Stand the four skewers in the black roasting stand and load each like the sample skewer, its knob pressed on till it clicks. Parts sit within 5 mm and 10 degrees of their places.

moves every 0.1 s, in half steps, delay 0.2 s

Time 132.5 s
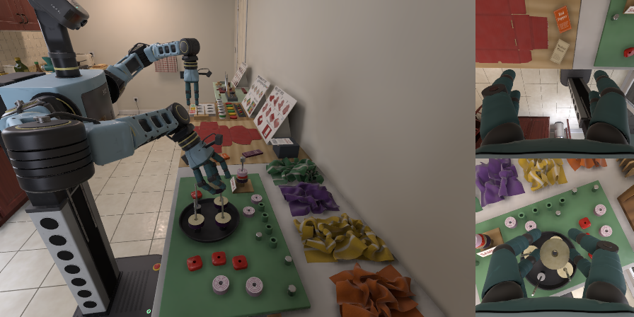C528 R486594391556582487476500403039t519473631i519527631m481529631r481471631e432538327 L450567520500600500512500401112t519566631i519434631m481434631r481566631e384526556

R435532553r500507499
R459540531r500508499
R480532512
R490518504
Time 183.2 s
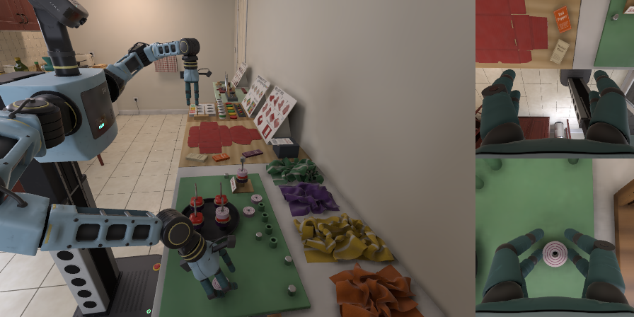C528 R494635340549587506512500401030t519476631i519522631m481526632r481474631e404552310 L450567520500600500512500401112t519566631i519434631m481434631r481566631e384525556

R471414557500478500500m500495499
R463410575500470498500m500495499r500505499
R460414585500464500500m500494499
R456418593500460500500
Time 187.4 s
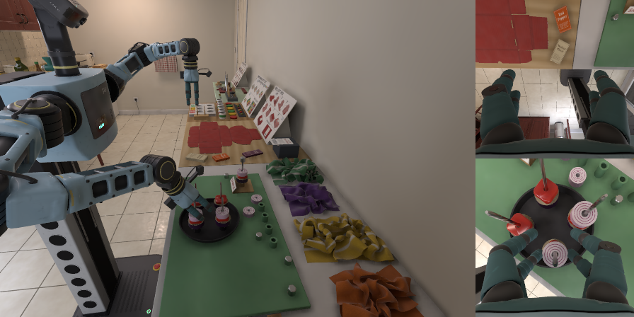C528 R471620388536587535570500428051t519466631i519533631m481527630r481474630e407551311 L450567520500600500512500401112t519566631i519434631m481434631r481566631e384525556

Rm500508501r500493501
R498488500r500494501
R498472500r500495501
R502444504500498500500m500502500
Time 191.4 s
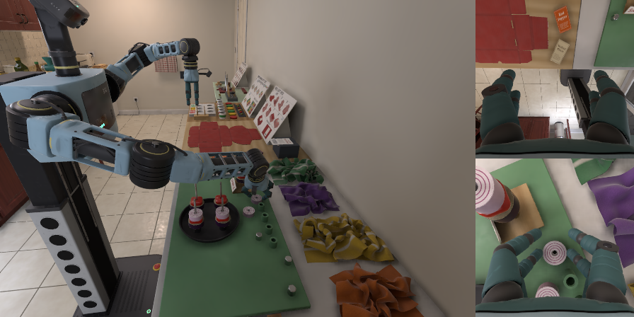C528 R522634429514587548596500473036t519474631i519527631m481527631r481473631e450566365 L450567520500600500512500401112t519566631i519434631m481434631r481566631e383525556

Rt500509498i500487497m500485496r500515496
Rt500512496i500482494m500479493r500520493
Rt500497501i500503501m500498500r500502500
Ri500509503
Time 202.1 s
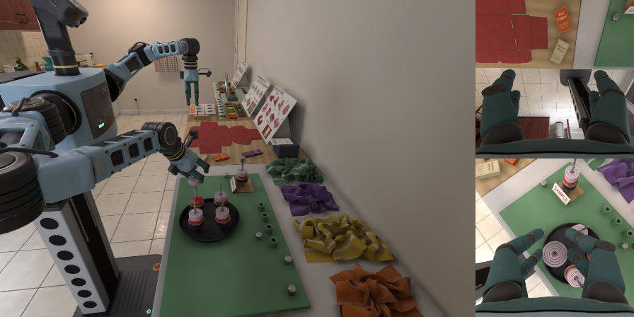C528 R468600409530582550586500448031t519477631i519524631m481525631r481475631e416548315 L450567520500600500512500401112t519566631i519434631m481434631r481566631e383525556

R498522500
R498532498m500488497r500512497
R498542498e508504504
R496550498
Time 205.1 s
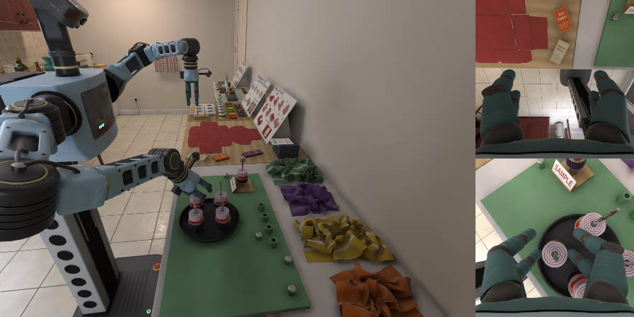C528 R468618410529582549586500449054t519465631i519535631m481529630r481470630e419552316 L450567520500600500512500401112t519566631i519434631m481434631r481566631e384525556

hold
hold
hold
R500488502500502500500t500505500i500495500m500495500r500505500
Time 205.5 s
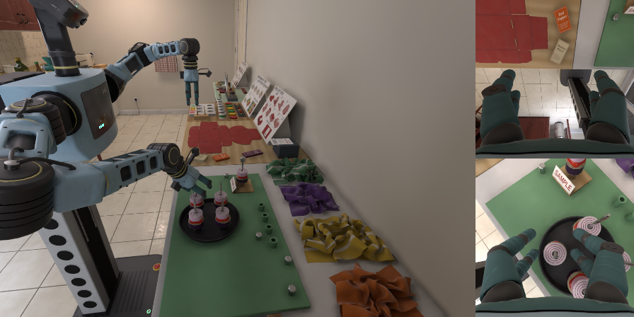C528 R468615410529582549586500449054t519465631i519535631m481534631r481465631e419551316 L450567520500600500512500401112t519566631i519434631m481434631r481566631e384525556

R502480510500506500500
R513480534500514502500t500505500i500495500r500505500
R525490562500520502500t500505500i500495500m500495500r500505500
R538504591498528502500t500505500i500495500m500495500r500505500
R546514611496534502500t500503499i500495499r500505499e614512612
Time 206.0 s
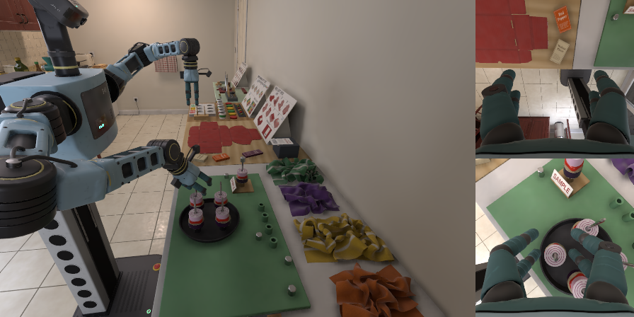C528 R469613411531582548584500446046t519469631i519531631m481530631r481469631e420551317 L450567520500600500512500401112t519566631i519434631m481434631r481566631e384525556

R550520621496538502500t500507498i500488497m500489498r500511497
R550524625496540502500t500503499i500495499m500496499r500504499
R548526625498540502500t500499501i500501501m500501501r500498501
R546530623498542502500
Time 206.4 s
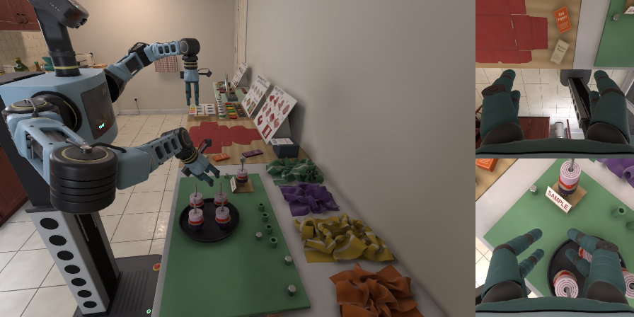C528 R477615428536584540574501432033t519475630i519524630m481524631r481476630e438553333 L450567520500600500512500401112t519566631i519434631m481434631r481566631e384525556

R548532621498542502500t500498501
R548534619498540502500i500502500m500502500
R544536611498536502500
R538536599500532502500
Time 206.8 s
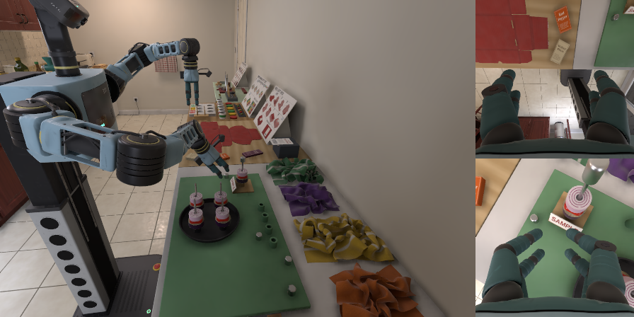C528 R486620448542586529556500417034t519474631i519525631m481525631r481475631e450558358 L450567520500600500512500401112t519566631i519434631m481434631r481566631e383525556

R525534570500522500500
R513532540502514498500
R504520516
hold
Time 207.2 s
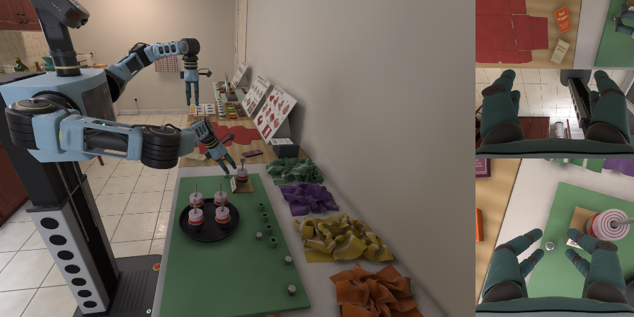C528 R493626465545587519539500408035t519474631i519526631m481526631r481474631e451562381 L450568520500600500512500401112t519566631i519434631m481434631r481566631e383525556

R500502498
hold
R498500498500500500500
hold
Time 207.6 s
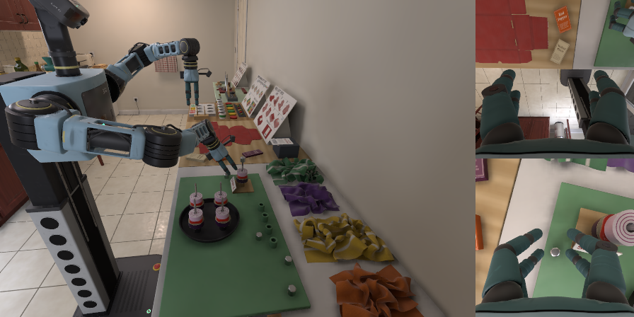C528 R494629467546587519536500407035t519474631i519526631m481526631r481474631e450564384 L450567520500600500512500401112t519566631i519434631m481434631r481566631e383525556

R498508498t500510500i500489500m500489500r500511500
R498526498t500503499i500495499m500495499r500506499
R498536498t500504500i500497500m500496500r500504500
R498534498t500505500i500495500m500495500r500505500
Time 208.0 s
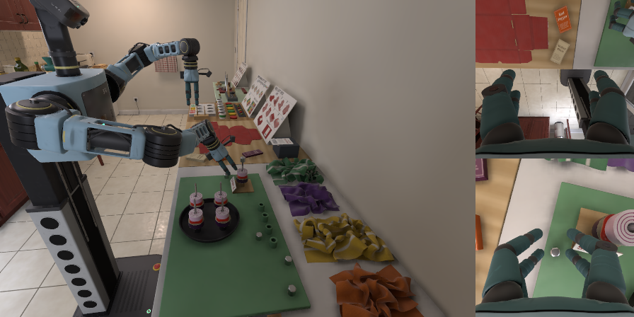C528 R494629467546587518536500407031t519477631i519524631m481524631r481476631e450564384 L450567520500600500512500401112t519566631i519434631m481434631r481566631e383525556

R498524496t500503500i500496499m500496499r500505499
Rt500504500i500496500m500496500r500504500
Rt500501499i500498499m500497499r500503499
Rt500504498i500494498m500493498r500508497
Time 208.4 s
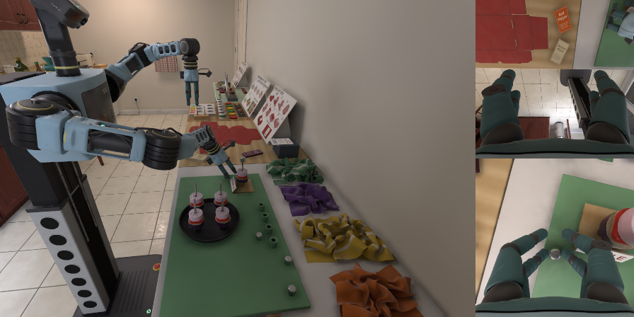C528 R494635467546587518536500407018t519483631i519517631m481518631r481483631e449567386 L450567520500600500512500401112t519566631i519434631m481434631r481566631e383525556

R498500498t500507497i500489496m500488495r500513495
Rt500506498r500512495
R498496498i500494498m500489496
R498480496498498498500t500501500i500498499
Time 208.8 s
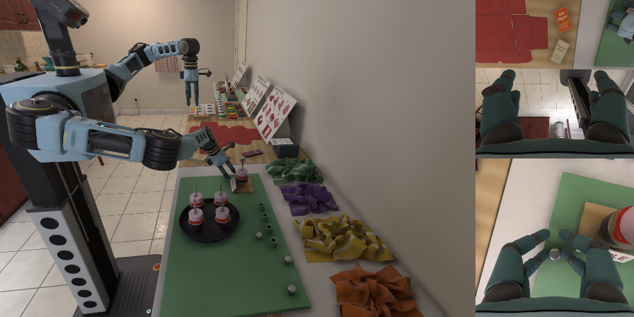C528 R494635467546587518536500407008t519487629i519512629m481516630r481484630e449567386 L450567520500600500512500401112t519566631i519434631m481434631r481566631e383525556

R498458492r500511496
R498428476
R495408454
R495402428
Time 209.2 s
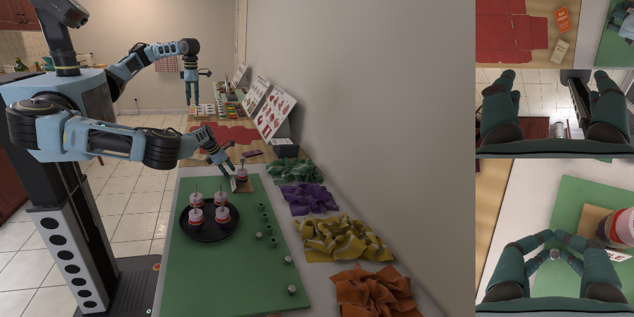C528 R494633467547587518537499407000t519490628i519506627m481516630r481485630e450566385 L450568520500600500512500401112t519566631i519434631m481434631r481566631e383525556

R494408406
R494416392
R492426384
R492434378
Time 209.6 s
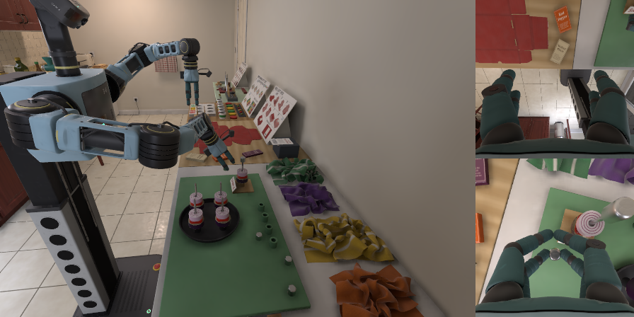C528 R493618457547586518537499407000t519490628i519506627m481516630r481485630e452558373 L450567520500600500512500401112t519566631i519434631m481434631r481566631e383525556

R492440374e468464383
R492446370e458464383
R494452370
R492462376
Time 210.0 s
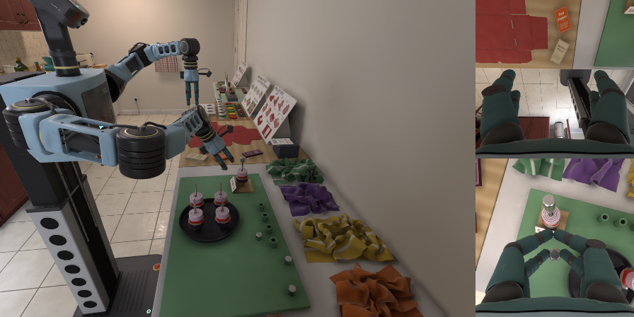C528 R492607438547586519537500407000t519490628i519506627m481516630r481485630e449552353 L450567520500600500512500401112t519566631i519434631m481434631r481566631e383525556

R494470388
R494486416
R497500446
R497506472
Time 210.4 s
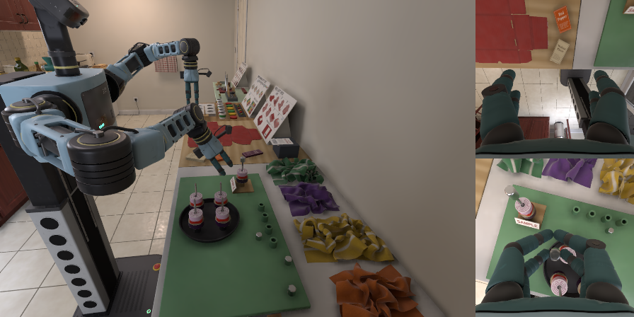C528 R491600417547586519537500407000t519490628i519506627m481516630r481485630e440548335 L450567520500600500512500401112t519566631i519434631m481434631r481566631e383525556

hold
hold
hold
hold
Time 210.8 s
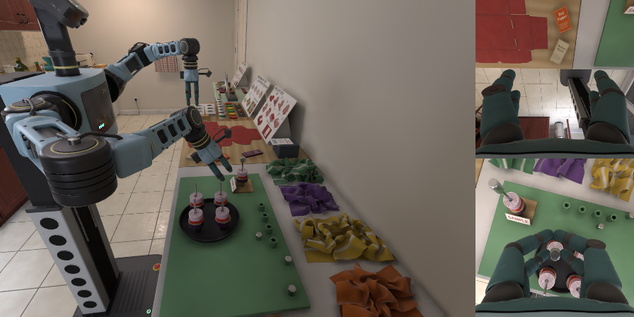C528 R491600411547586518537499407000t519490628i519506627m481516630r481485630e436548330 L450567520500600500512500401112t519566631i519434631m481434631r481566631e383525556

hold
R498504498
R498510498502502500500
R498516500
R498518500
R498516500500500500500
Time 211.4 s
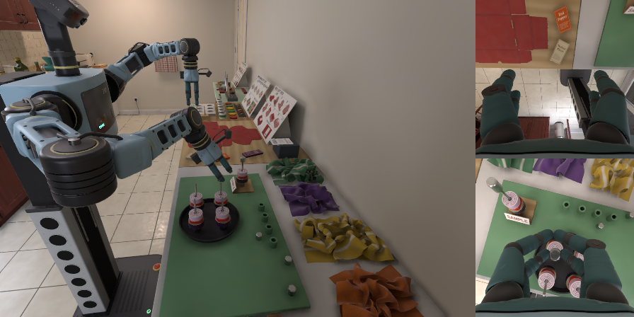C528 R491601410547587518537500407000t519490628i519506627m481516630r481485630e435549330 L450567520500600500512500401112t519566631i519434631m481434631r481566631e383525556

R498514498
hold
R498504498
hold
